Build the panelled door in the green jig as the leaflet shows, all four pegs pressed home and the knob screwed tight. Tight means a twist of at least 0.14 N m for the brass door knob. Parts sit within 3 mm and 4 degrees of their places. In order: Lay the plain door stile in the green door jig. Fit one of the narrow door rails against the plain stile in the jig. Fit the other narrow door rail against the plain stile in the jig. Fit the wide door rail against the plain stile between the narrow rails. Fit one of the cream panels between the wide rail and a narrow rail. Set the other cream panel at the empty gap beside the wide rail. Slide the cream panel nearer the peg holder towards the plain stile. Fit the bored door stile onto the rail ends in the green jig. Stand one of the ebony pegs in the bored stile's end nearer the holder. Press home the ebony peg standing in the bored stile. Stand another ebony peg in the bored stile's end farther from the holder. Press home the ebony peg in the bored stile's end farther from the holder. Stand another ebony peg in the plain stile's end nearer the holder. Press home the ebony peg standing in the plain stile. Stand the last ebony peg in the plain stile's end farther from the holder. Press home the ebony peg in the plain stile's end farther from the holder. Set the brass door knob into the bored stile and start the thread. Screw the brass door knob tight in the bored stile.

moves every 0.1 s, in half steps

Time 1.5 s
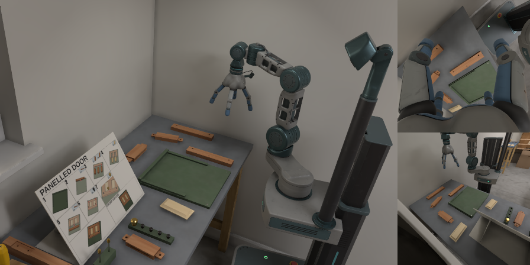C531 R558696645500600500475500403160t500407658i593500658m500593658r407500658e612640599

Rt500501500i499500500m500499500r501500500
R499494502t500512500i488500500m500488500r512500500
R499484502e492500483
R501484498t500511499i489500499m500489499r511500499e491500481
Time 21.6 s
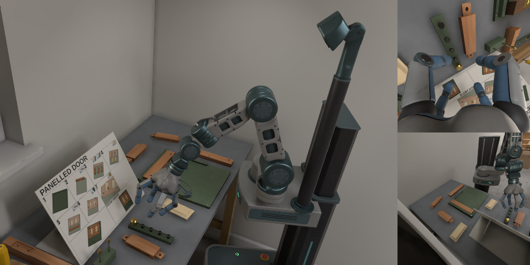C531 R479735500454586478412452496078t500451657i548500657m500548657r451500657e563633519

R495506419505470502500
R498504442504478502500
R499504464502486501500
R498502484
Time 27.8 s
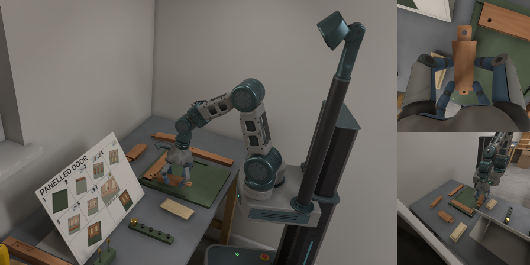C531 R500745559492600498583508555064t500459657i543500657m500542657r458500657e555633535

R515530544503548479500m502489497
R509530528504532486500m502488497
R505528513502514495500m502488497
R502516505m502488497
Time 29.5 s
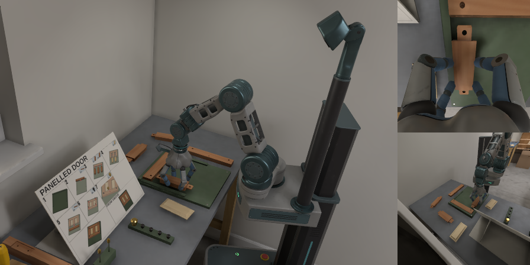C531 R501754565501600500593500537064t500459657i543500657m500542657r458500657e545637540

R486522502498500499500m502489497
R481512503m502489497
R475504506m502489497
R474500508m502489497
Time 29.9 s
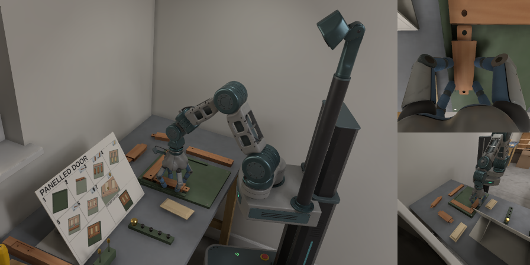C531 R497757565501600499593499537064t500459657i543500657m500542657r458500657e541640542

R474500510499500502500i487500496m502489497
R477500512m502489497
R481500509m502489497
R487500505i488500497m502489497
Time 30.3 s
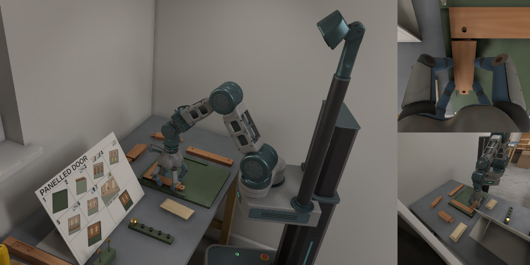C531 R493757567501600498593500537064t500459657i542500657m500542657r458500657e538641544

R491498505m502489497
Rm502489497
R499500502t500505499i491500498m502491498r508500498
Rt500502499i497500499m501497499r503500499
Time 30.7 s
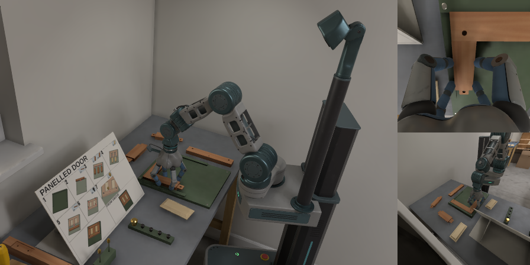C531 R492757568501600498593500537064t500459657i542500657m500542657r458500657e537642544

Rt500499500i501500500m500501500r499500500
Rt500497500i503500500m500503500r497500500
Rt500497500i503500500m500503500r497500500
hold
Ri502500500
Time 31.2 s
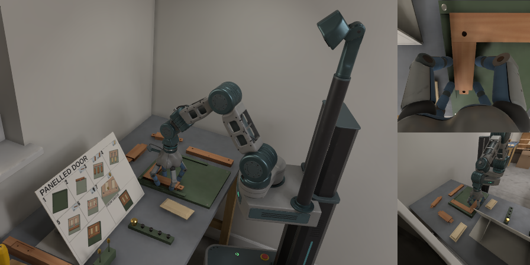C531 R492757568500600499593500537072t500455657i546500657m500546657r454500657e537642544

R501500498t500499500i501500500r499500500
Rt500498500r499500500
hold
Rm500501500r499500500
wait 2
R499486502
R500472504502500501500t500498500i502500500m500502500r498500500
R500454524504498511500
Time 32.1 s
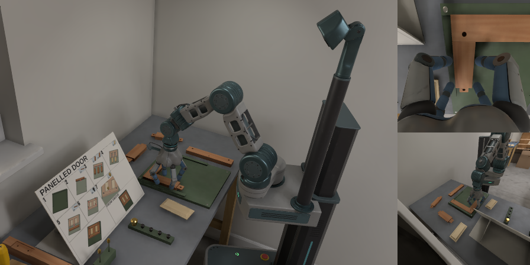C531 R491754568500600499593500537075t500453657i547500657m500547657r453500657e539640543

R500444548508496521500r498500500
R497446580515496535500
R496460601520494542500
R497470613520492542500
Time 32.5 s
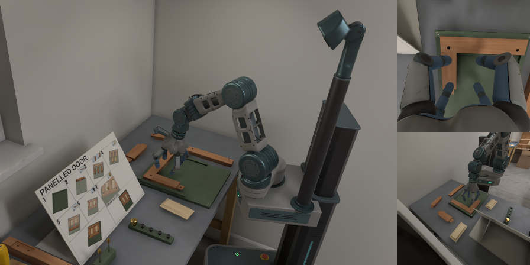C531 R490743584477597509589518542078t500452657i548500657m500548657r452500657e550635544

R496472617521492536500
R495476618521494527500e511508540
R492480619520496518500e499516546
R492484619519496506500
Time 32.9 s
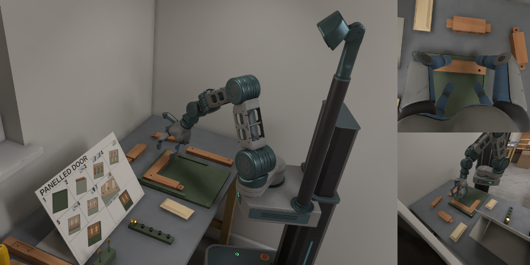C531 R489738610457588521582528550078t500452657i548500657m500548657r451500657e552636552

R492488619518496499500
R490494619515496496500
R490498614513496495500
R492500610513496495500
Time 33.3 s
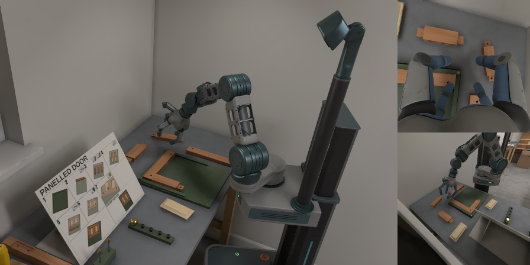C531 R487736635458586529581521555078t500452657i548500657m500548657r451500657e546640566

R492500606511496494500
R492502600510496493500e477536560
R493504589508496493500e477532556
R496504562506498496500e484522541
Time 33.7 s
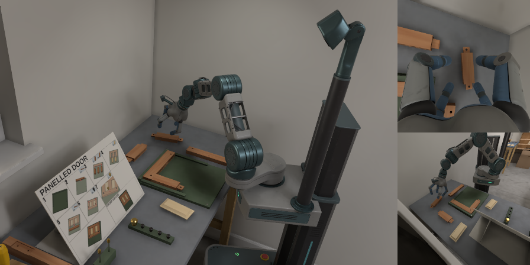C531 R485736657462586534580512559078t500452657i548500657m500548657r451500657e540647579

R497502540505500498500
R499498517
hold
R500502500500500500500
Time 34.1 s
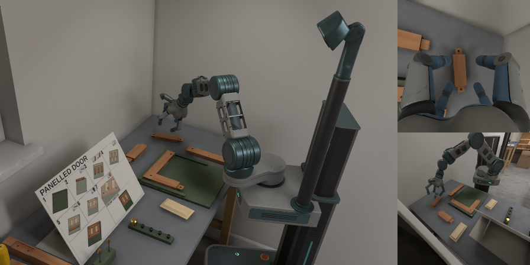C531 R485736662463586535580510560078t500452657i548500657m500548657r451500657e539648582

hold
hold
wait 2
R497508503494500493500
R492520507485500484500
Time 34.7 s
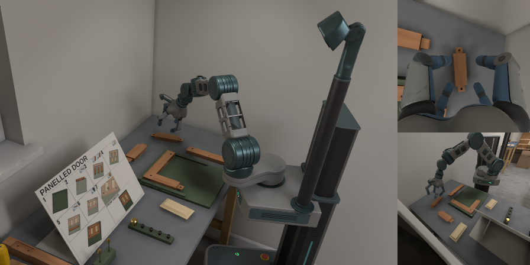C531 R485738662466588533580509559078t500452657i548500657m500548657r451500657e538649583

R484538515474500475500
R480550520469500466500
R479556521466500463500
R481558518467500465500
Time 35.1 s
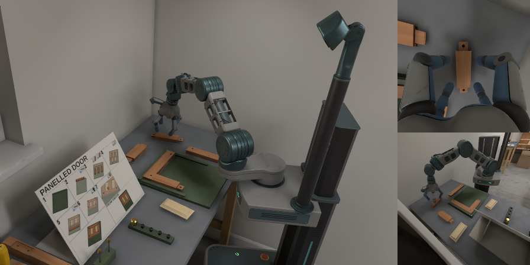C531 R481749666489599511582503558078t500452657i548500657m500548657r451500657e526658598

R488554512475502473500
R490548507483500484500
R493536501493500492500
R497528501t500504500i496500500m500496500r505500500
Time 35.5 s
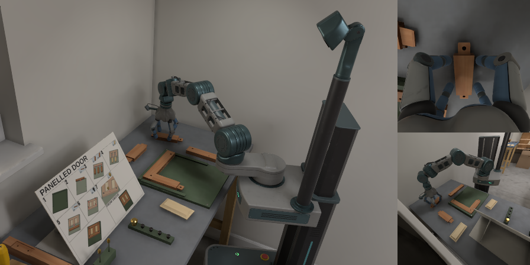C531 R480758667500600500582500557078t500452657i548500657m500548657r451500657e518669610

R500516500500500500500
Rt500504500m500496500
Rt500504500i496500500m500496500r505500500
Rt500504500i496500500m500496500
Rt500501500i501500500m500501500r499500500
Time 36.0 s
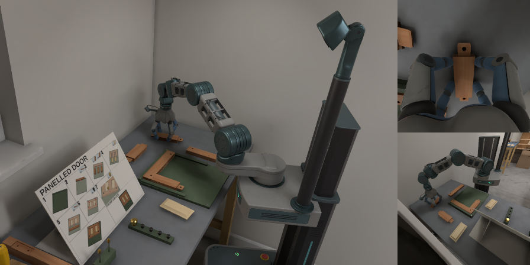C531 R480760667500600500582500557068t500457657i544500657m500544657r457500657e518670611

Rt500502499i496500499m500496499r504500499
Rt500505499i491500498m500491498r509500498
Rt500507498i487500497m500487497r513500497
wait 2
R500486500
R501472498500496500500
R508458488504484502500
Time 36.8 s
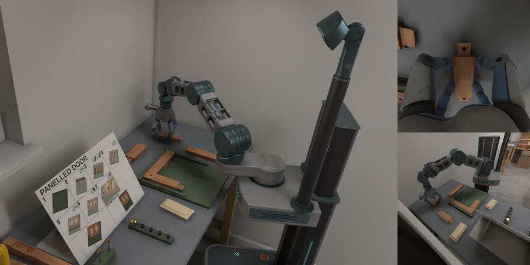C531 R480757667500600500581500558065t500458657i542500657m500542657r458500657e519669610

R515450476505470504500
R522454466508456506500
R529466460510444507500e533454441
R531476457510440507500e538458440
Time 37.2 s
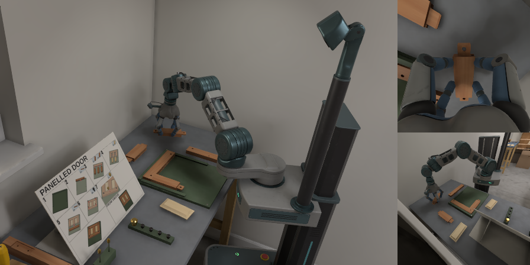C531 R484748661494600505560499580065t500458657i542500657m500542657r458500657e524658600

R531478455511440505500e539460439
R531480455514438504500
R531480455514438502500
R531484455515440500500
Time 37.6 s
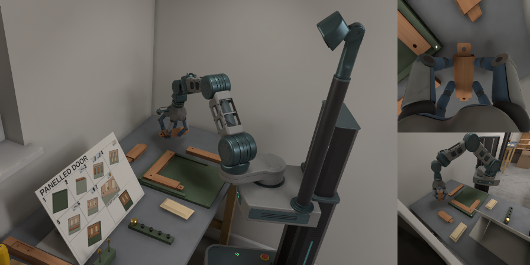C531 R491744651487599511518491598065t500458657i542500657m500542657r458500657e532650587

R531484457513440499500
R529486456512440497500
R529490456513440495500
R531494457512438492500
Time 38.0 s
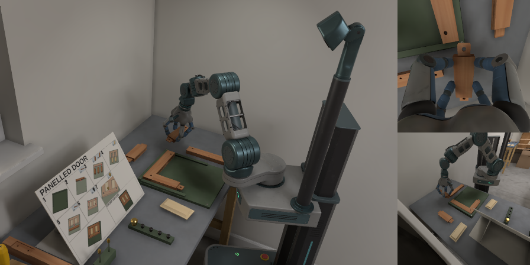C531 R497741642482597515474481595065t500458657i542500657m500542657r458500657e540644576

R531494455511438490500
R531498457509440489500
R529500456509440489500
R531504457506440487500e520492470
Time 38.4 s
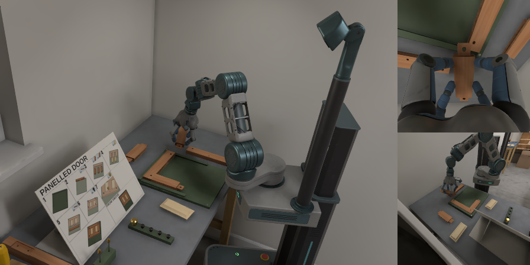C531 R504740632482597515433477571065t500458657i542500657m500542657r458500657e545640568

R531506457505438485500e519500471
R529508456503438484500e513498477
R528510458501440483500
R530512459498440484500
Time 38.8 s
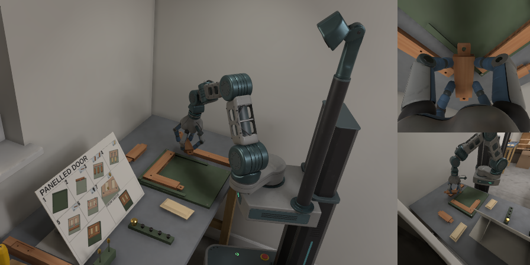C531 R510742623488599510407485533065t500458657i542500657m500542657r458500657e548639563

R528514458497440483500
R528512458496440485500
R528514458495440487500
R526518461494442489500
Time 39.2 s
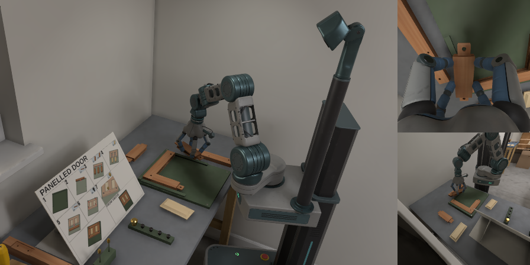C531 R517745613495600504401495489065t500458657i542500657m500542657r458500657e549638560

R525524465494448489500
R515528476495466491500
R508526488497484497500
R502516496
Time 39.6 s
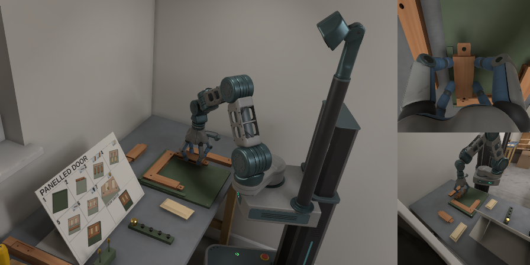C531 R520751608500600500407500463065t500458657i542500657m500542657r458500657e548639560

hold
hold
hold
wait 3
R499508502
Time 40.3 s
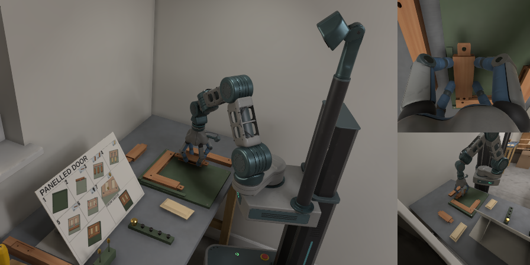C531 R520751608500600500407500463065t500458657i542500657m500542657r458500657e548639561

R498518504
R497524507503500499500
R494526508
R486516511
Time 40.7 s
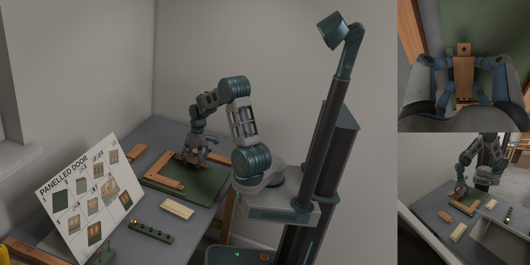C531 R520756609501600501407501463065t500458657i542500657m500542657r458500657e546642563

R478506514e492516507
R475500513e490516507
R475500513e485508509
R477500512
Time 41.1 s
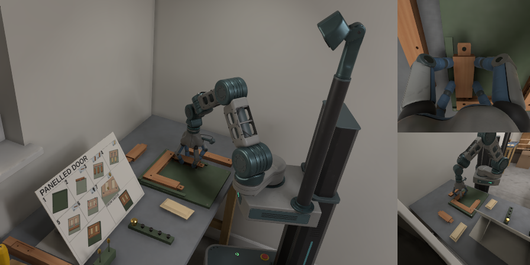C531 R515757611501600501407501463065t500458656i542500657m500542657r459500657e543644565

R482500510
R488500508
R491500505
hold
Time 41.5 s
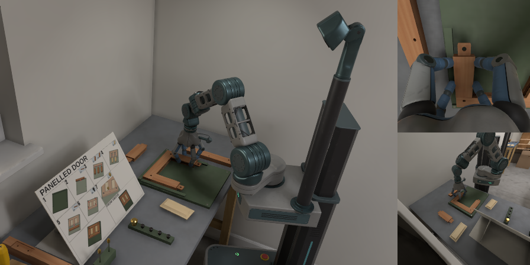C531 R512757613501600501407501463065t500458656i542500657m500542657r459500657e542645566

Rt500504499i492500498m500492498r508500498
Rt500501500i497500500m500497500r503500500
Rt500499500i501500500m500501500r499500500
Rt500497500i503500500m500503500r497500500
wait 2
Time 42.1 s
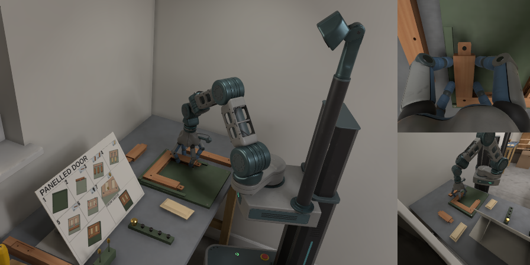C531 R512757613501600501407501463071t500456657i546500657m500545657r457500657e542645566

Rr499500500
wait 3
R500488500
R497472501501498503500t500494500i505500500m500506500r493500500
R485456504504486506500t500493500i506500500r492500500
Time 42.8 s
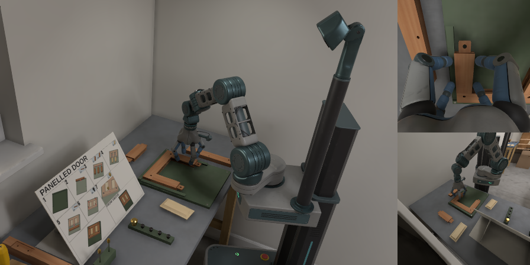C531 R511753613499600501408500461077t500452657i548500657m500548657r453500657e543644565

R468450508506470511500
R449458512512456517500t500497500
R438472516517448521500t500499501
R431480517520444520500t500499501
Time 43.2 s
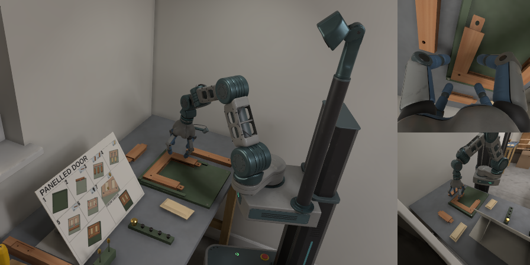C531 R499745616485598509426495433084t500448657i552500657m500551657r448500657e544641562

R430482519522442519500
R429486516524442515500m500501500
R431486517525442513500
R428488518526442510500e489518504
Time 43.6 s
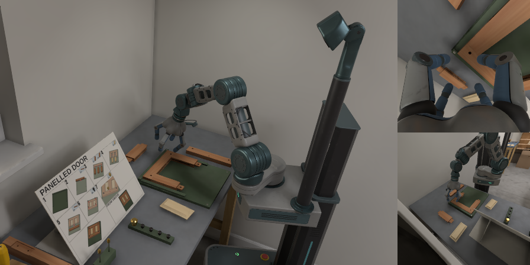C531 R484741620470594516462503407085t500447657i552500657m500552657r448500657e543642562

R427488520527444508500
R428490518529444504500
R426492519531444503500
R426494519531446503500
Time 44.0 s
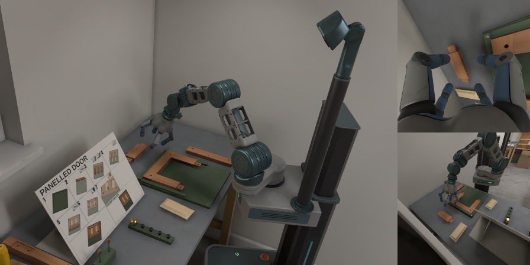C531 R467739624459589521503524403086t500447657i552500657m500552657r448500657e538647564

R431492517530450502500
R448494514524460500500
R465496510515474500500
R484498506508488501500
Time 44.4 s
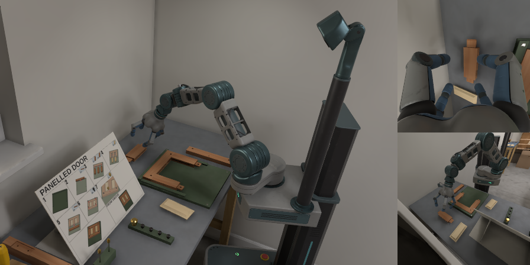C531 R457738627454586522528538412086t500447657i552500657m500552657r448500657e533650567

hold
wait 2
R500500500
hold
hold
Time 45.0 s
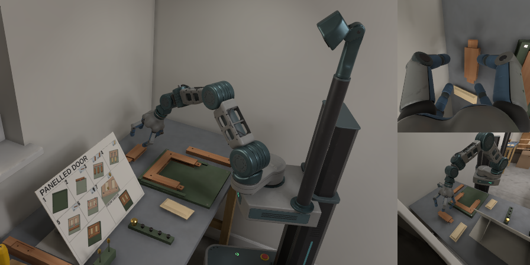C531 R457738627453585523528539412086t500447657i552500657m500552657r448500657e533650567

R495510502495500491500
R489522506491500481500
R480538511484500467500
R477548512480500458500
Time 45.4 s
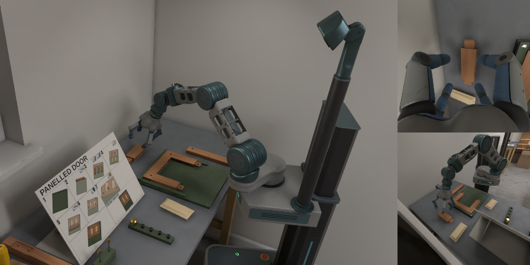C531 R455743628466592517532529410086t500447657i552500657m500552657r448500657e525654572

R475556513479500455500
R475558511480500458500
R483554508484500467500
R489548504490500478500
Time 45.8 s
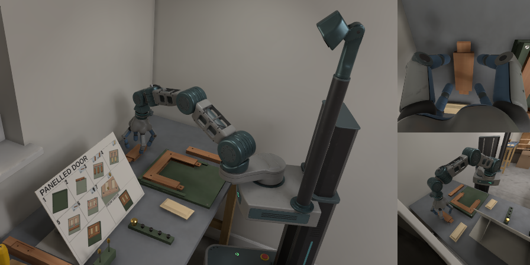C531 R451755630495600503537504407086t500447657i552500657m500552657r448500657e508668585

R494536499493500490500e478540521
R496528498497500497500t500505500i495500500m500495500r505500500
R500516500
Rt500505500
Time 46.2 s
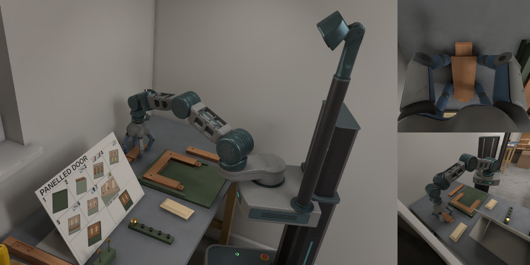C531 R450761630500600500537500407079t500451658i549500657m500549657r451500657e504674588

Rt500505500i496500500m500496500r504500500
Rt500505500i496500500m500496500r504500500
Rt500501500i499500500m500499500r501500500
Rt500503499i495500499m500495499r505500499
Rt500506498i490500498m500490498r510500498
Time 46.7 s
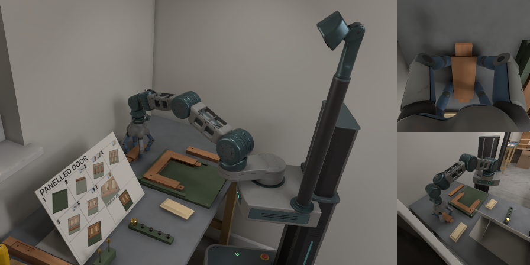C531 R450761630500600500537500407074t500454657i547500657m500547657r454500657e504674588

Rt500509497i487500497m500487497r513500497
Rt500508498
Rt500507499r510500498
hold
